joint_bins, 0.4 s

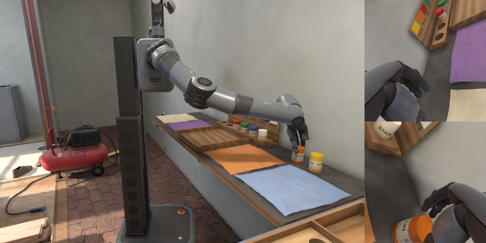R joints 34 53 -36 62 -91 45 115, 659 -297 868, 21 -16 -96, 59 80 0, 60, tips 17 8 124, 27 85 125, 6 85 125, -13 40 66. L joints 42 141 -120 126 27 28 27, 220 519 936, 5 8 -100, -89 46 -1, 54, tips 17 -12 124, 27 -82 125, 6 -82 125, -13 -40 67. Torso joints 710. Base. Camera 190 -1204 1218, -2 97 -25, 100 2 -1

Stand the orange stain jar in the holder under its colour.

128 126 128 126 128 127 126 152 128 130 128 128 127 128 128 125 128 128 128 128 128 128 128 128 128 128 128 143 128 128 128 128 128 128 128 128 128 128 128 128 128 128 128 128
